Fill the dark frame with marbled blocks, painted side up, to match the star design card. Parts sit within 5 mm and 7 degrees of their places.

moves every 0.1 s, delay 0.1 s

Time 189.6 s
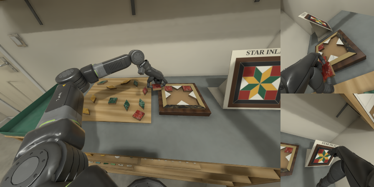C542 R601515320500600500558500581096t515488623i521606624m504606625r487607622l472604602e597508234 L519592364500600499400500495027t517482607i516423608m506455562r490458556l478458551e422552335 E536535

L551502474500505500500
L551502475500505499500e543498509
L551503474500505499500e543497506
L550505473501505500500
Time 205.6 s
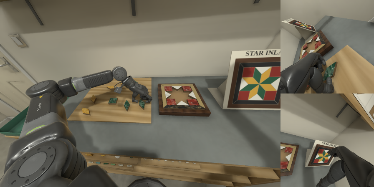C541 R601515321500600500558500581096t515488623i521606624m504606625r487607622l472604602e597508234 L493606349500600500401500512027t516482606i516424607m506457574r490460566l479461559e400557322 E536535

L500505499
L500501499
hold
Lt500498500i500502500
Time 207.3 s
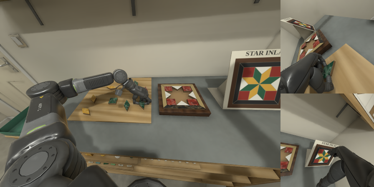C541 R601515321500600500558500581096t515488623i521606624m504606625r487607622l472604602e597508234 L493608349500600500401500512018t517477607i518432607m506457569r490460561l479460555e400557322 E536535

L524477499e518494514
L540480500m500500497r500499497l500499498e530494522
L550484501
L556487501501500500500
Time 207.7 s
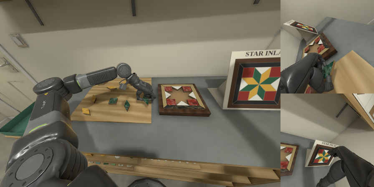C541 R601515321500600500558500581096t515488623i521606624m504606625r487607622l472604602e597508234 L502600349500600500401500512018t517477607i517432608m506457566r490459558l479460553e407555327 E536535

L556487501503500500500m500499498r499499499l500499499
L555489500504500501500
L555490499505499501500e552491516
L556492499507499501500r500499499e555489513
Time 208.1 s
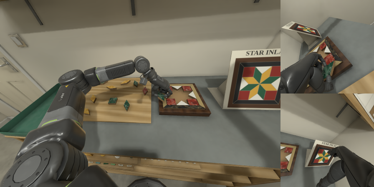C542 R601515321500600500558500581096t515488623i521606624m504606625r487607622l472604602e597508234 L524596350499600502401498512018t517477607i517432608m506456563r490458557l478459551e426554336 E536535

L556496497508500502500e555490509
L550502496508500502500e550495505
L542505496507500501500e542497502
L529507497
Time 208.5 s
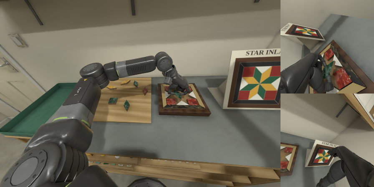C541 R601515321500600500558500581096t515488623i521606624m504606625r487607622l472604602e596508234 L546594350496599511401494512018t517477607i517432608m506456563r490458556l478459551e448550340 E536535

L518506498502500500500
L508502499
hold
hold
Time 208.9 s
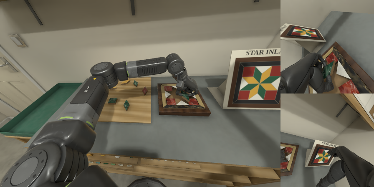C542 R601515320500600500558500581096t515488623i521606624m504606625r487607622l472604602e596508234 L555597349495599515401493511018t517477607i517432608m506456563r490457556l478459551e456550340 E536535

hold
hold
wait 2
L499503498501501500500
L499506497501502501500
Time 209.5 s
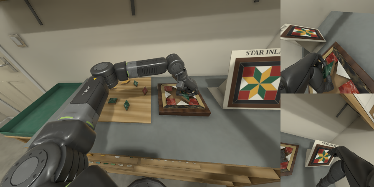C542 R601515320500600500558500581096t515488623i521606624m504606625r487607622l472604602e596508234 L555597349495599515401493511018t517477607i517432608m506456563r490457556l478459551e456550340 E536535

L500508496
L502506495500500500500
L502504493500499500500
L502501493
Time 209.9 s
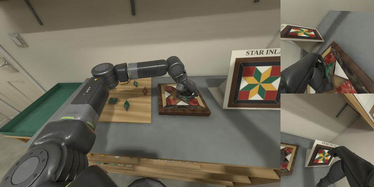C542 R601515320500600500558500581096t515488623i521606624m504606625r487607622l472604602e596508234 L555600348495599516401493513018t517477607i517432608m506456563r490457556l478459551e457551340 E536535

L501500495499499499500
L500500498498499499500
L499501499497500499500
L500501499496500499500
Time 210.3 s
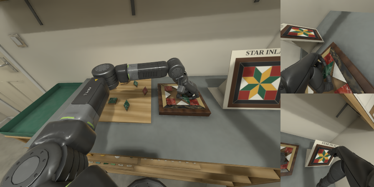C542 R601515320500600500558500581096t515488623i521606624m504606625r487607622l472604602e596508234 L555601347495599515401493511018t517477607i517432608m506456563r490457556l478459551e457552340 E536535

L499502500495500499500
L499502500495500498500
L499502500495500498500
L499501500494500498500
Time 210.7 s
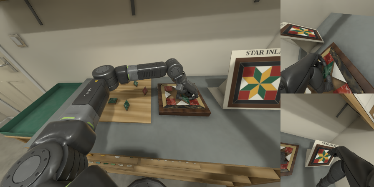C542 R601515320500600500558500581096t515488623i521606624m504606625r487607622l472604602e596508234 L555602347497600508401496512018t517477607i517432608m506456563r490457556l478459551e456554340 E536535

L499501500494500499500
L500501500495500499500t501492497i501508497
L500500500t500497499i500503499
Lt500501500i500499500
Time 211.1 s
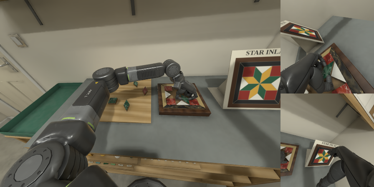C542 R601515320500600500558500581096t515488623i521606624m504606625r487607622l472604602e596508234 L555603347499600500401499512018t517477607i517432607m506456563r490457556l478459551e455556340 E536535

Lt499502500
Lt499502500i500498500
Lt500502500i500498500
Lt500501500i500497500
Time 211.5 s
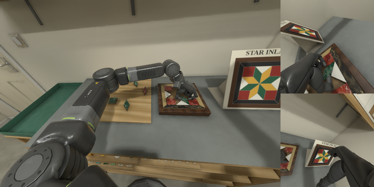C542 R601515320500600500558500581096t515488623i521606624m504606625r487607622l472604602e596508234 L555603347499600499401499512020t516478607i517431607m506456563r490457556l478459551e455556340 E536535

hold
hold
Li499499501
Li499499501
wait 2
L497494500
L493488502500498500500t500502500i500496501m500500501r500500501
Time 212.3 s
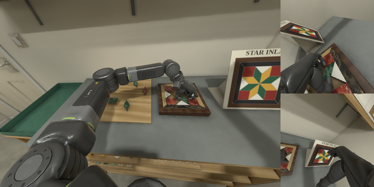C542 R601515320500600500558500581096t515488623i521606624m504606625r487607622l472604602e596508234 L555603347499600499401499512023t516479607i517428607m506456563r490457556l478459551e456556340 E536535

L482486507500494499500t500503500i500495500m500501505r500502503l501502503e482491500
L469488512500491499500i500497500m500502507r500502506l500502505
L457491516500488500500t500501499m500501507r500501504
L451494519500487500500m500500506r500500502
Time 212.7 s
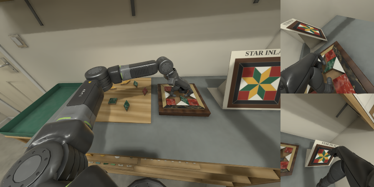C541 R601515320500600500558500581096t515488623i521606624m504606625r487607622l472604602e597508234 L546598351500600499400500503027t516482607i517424608m506457569r490460561l478461555e448554340 E536535

L449495520500486500500r500500502l501500502
L448496521500486500500e454496489
L448496520500486501500m500499501r500500502
L448495520500486501500r500500502l500500502
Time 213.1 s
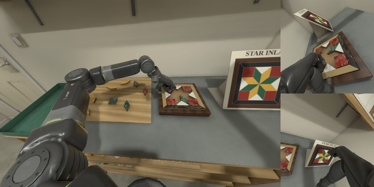C541 R601515321500600500558500581096t515488623i521606624m504606625r487607622l472604602e597508234 L526597360501600500401500483027t516482606i517424608m506457573r490459563l479461557e429553337 E536535

L448496520500486501500r500500502
L449496520500487500500r500500502l500500502
L449497520500487500500
L449497520500487500500
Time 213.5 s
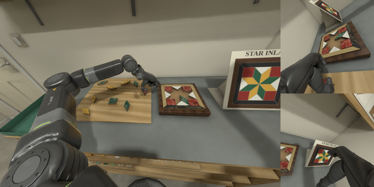C541 R601515321500600500558500581096t515488623i521606624m504606625r487607622l472604602e597508234 L505596368501600499407500464027t516482606i517424608m506456574r490459565l479461559e413553330 E536535

L449497520501487501500
L449498520501487501500
L448499520500488501500
L448499520500488500500
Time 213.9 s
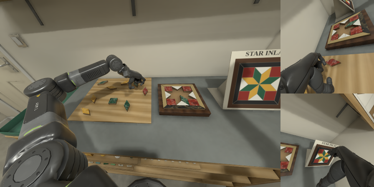C541 R601515321500600500558500581096t515488623i521606624m504606625r487607622l472604602e597508234 L484596377500600500415500448027t516482606i517424608m506456574r490459566l479461560e400554322 E536535

L449500520500488500500
L449501520500488500500
L448502520500489501500
L448503519500489501500
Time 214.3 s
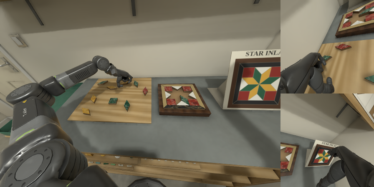C541 R601515321500600500558500581096t515488623i521606624m504606625r487607622l472604602e597508234 L463596386500600500425500434027t516482606i517424608m506456574r490459566l479461560e392554314 E536535

L449505519500490500500
L450507518501491500500
L456508516501493500500
L463508513500495501500
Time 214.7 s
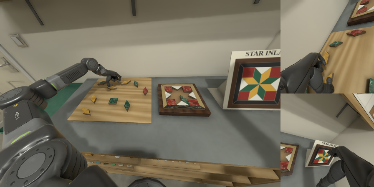C541 R601515321500600500558500581096t515488623i521606624m504606625r487607622l472604602e597508234 L442599394500600500434500425027t516482606i517424608m506456574r490459566l479461560e388554309 E536535

L474507509500497501500
L483504505
L492501502501499500500
hold
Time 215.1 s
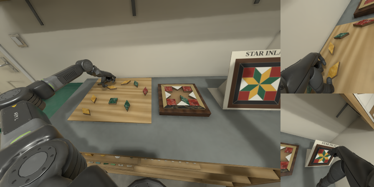C541 R602515321500600500558500581096t515488623i521606624m504606625r487607622l472604602e598508234 L432602397500600500437500423027t516482606i517424608m506456574r490459566l479461560e387554308 E536535

hold
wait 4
L503502496
L506505494500499500500
L507510494
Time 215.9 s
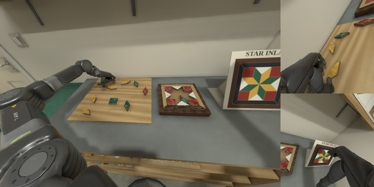C541 R602515321500600500558500581096t515488623i521606624m504606625r487607622l472604602e598508234 L432603397500600500437500422027t516482606i517424608m506456574r490459566l479461560e387554308 E536535

L507512495500499500500
L504512496
L502510497
L500505498
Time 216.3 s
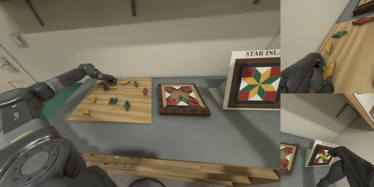C541 R602515321500600500558500581096t515488623i521606624m504606625r487607622l472604602e597508234 L435608396500600500438500421027t516482606i517424608m506456574r490459566l479461560e387554307 E536535

hold
L500498499
Lt500498500i500503499
Lt500496500i500505499
Lt500496500i500505500
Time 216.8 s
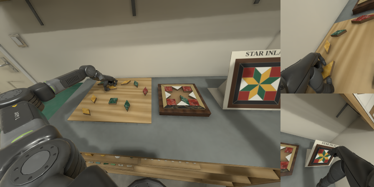C541 R602515321500600500558500581096t515488623i521606624m504606625r487607622l472604602e598508234 L435609396500600500438500421026t516482606i517425608m506456574r490459566l479461560e387554307 E536535

Lt500497500i500505500
Li501505500
Lt501498500i501505500
Lt500500499i500502499
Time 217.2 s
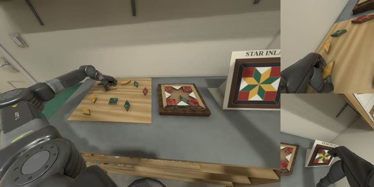C541 R602515321500600500558500581096t515488623i521606624m504606625r487607622l472604602e598508234 L435609396500600500438500421020t516478606i517431608m506456574r490459566l479461560e387554307 E536535

Lt500496499i500505498m500500498r500500498l500500498
Lt500491498i501508496m500500497r500500497l501500497
Li502509496m500500497r500500497
L500497499t501489497i502512496m500500497r500500497l501499497
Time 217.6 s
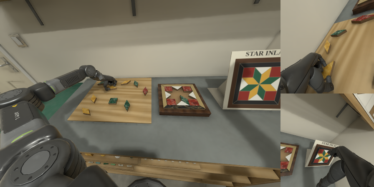C541 R602515321500600500558500581096t515488623i521606624m504606625r487607622l472604602e598508234 L435609396500600500438500421018t517477606i517432607m506456572r490459564l479461558e387554307 E536535

L500491499t501489496m500500497r500500497
L502483498500499500500m500500497r500500497l500500498
L514476495500495500500m500500497r500500497l500500498
L528474491500490500500
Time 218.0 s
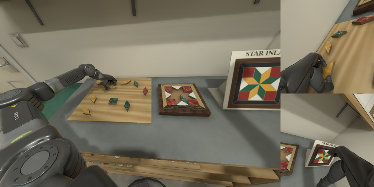C541 R602515321500600500558500581096t515488623i521606624m504606625r487607622l472604602e598508234 L435606396500600500439500421018t517477607i517432608m506456568r490459560l479460555e387554307 E536535

L542475487500485500500m500500497r500499497l500499498
L550478484500481500500
L555480484500480500500m500500497l500499498
L557481484500480500500m500499498r499499499
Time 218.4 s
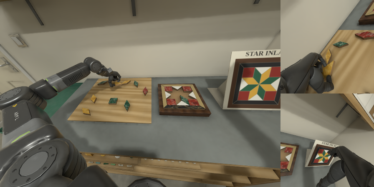C541 R602515321500600500558500581096t515488623i521606624m504606625r487607622l472604602e598508234 L449597391500600500455500411018t517477607i517432608m506456565r490459557l479459552e388554310 E536535

L557482484500481500500
L557483483500481499500e536499533
L556485483500482499500
L556486484501482499500
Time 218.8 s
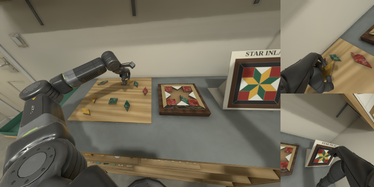C541 R601515321500600500558500581096t515488623i521606624m504606625r487607622l472604602e597508234 L472591385500600500480500402018t517477607i517432608m506455563r490458556l478459551e400555321 E536535

L558488483500483499500
L557490483500483499500
L557492482501484499500e560494524
L557494482501484499500e561494519
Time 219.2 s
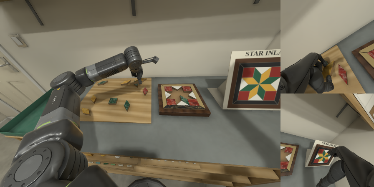C541 R601515321500600500558500581096t515488623i521606624m504606625r487607622l472604602e597508234 L495586379502600500505500400018t517477607i517432608m506455563r490458556l478459551e420554334 E536535

L557497480502484498500e565496515
L556501478502484497500e563495509
L555506475503484496500e560488504
L551509473503483496500e559478498
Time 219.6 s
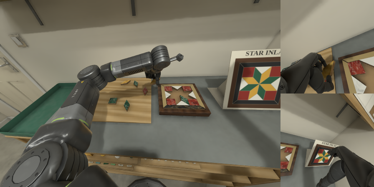C541 R601515321500600500558500581096t515488623i521606624m504606625r487607622l472604602e597508234 L518585371504600503527502404018t517477607i517432608m506455563r490458556l478459551e445552340 E536535

L547516469504482496500e558479494
L542517467505482496500e555481490
L534519467505483496500e549488488
L527516470504485497500e544488486
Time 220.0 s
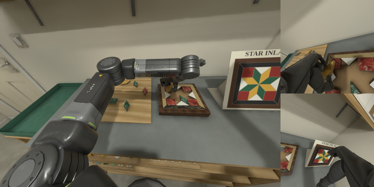C541 R601515321500600500558500581096t515488623i521606624m504606625r487607622l472604602e597508234 L538591360508599510550505413018t517477607i517432608m506455563r490458556l478459551e468544338 E536535

L519511477502490498500e533488487
L512507484501494499500e522490490
L505502492
hold
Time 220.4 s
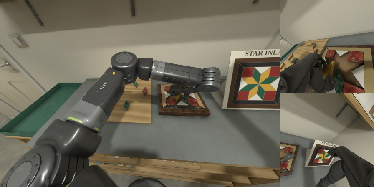C541 R601515321500600500558500581096t515488623i521606624m504606625r487607622l472604602e596508234 L547597351509598516563507423018t517477607i517432608m506455563r490458556l478459551e482539333 E536535

L499500499
hold
L499499499
hold
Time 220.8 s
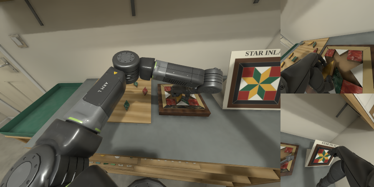C541 R601515321500600500558500581096t515488623i521606624m504606625r487607622l472604602e597508234 L547597350509598516564507423018t517477607i517432608m506455563r490458556l478459551e483539333 E536535

hold
hold
hold
L499499500
L498499500
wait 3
L500503500e502499499
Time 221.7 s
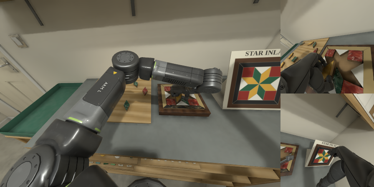C541 R601515321500600500558500581096t515488623i521606624m504606625r487607622l472604602e597508234 L547597350509598516563507423018t517477607i517432608m506455563r490458556l478459551e482539333 E536535

L500507500e504498498
L499507498e503497498
L497504496e500496499
L496502494500501500500e499498500
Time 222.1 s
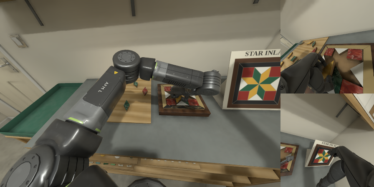C541 R601515321500600500558500581096t515488623i521606624m504606625r487607622l472604602e597508234 L547600350509598516563507423018t517477607i517432608m506455563r490458556l478459551e483538333 E536535

L496501494e499498500
L498500496499501501500
L499501499498500501500
L500501500497500501500
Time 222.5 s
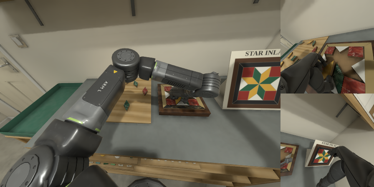C541 R601515321500600500558500581096t515488623i521606624m504606625r487607622l472604602e597508234 L546601348508599515562507422018t517477607i517432608m506455563r490458556l478459551e483537333 E536535

L500502501496500502500
L500501501495500502500
L500501500495500502500e504498498
L500501500495500503500
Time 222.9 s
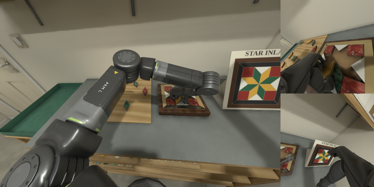C541 R601515321500600500558500581096t515488623i521606624m504606625r487607622l472604602e597508234 L546602349506599509562503422018t517477607i517432608m506455563r490458556l478459551e483538333 E536535

L500501501495500503500e506494496
L499501501495500503500t499489496i502513494r500499499l500499500
L500500501496500502500t499492497i501510496
Lt500497499i501503499r500499500l501500500
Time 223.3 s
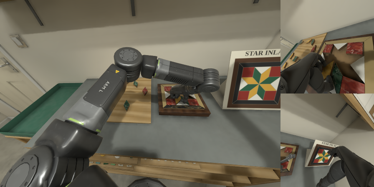C541 R601515321500600500558500581096t515488623i521606624m504606625r487607622l472604602e596508234 L546603349501600502562501422018t517477607i517432608m506455563r490458556l478458551e485536331 E536535

Lt501501500i500499500r500501500l500501500
L499499499t501502500
Lt500503500i500498500
Lt500503500i500498500
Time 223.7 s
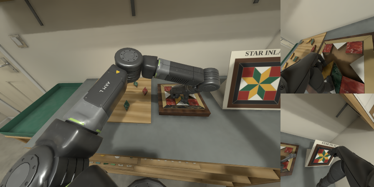C541 R601515321500600500558500581096t515488623i521606624m504606625r487607622l472604602e597508234 L546603349501600501562500422020t517478607i517430608m506455563r490458556l478459551e485536331 E536535

Lt500501500i500497500m500501504r500501502l501500501
Lm500502507r500501506l501502505
Li500499499m500501507
Lt499499499
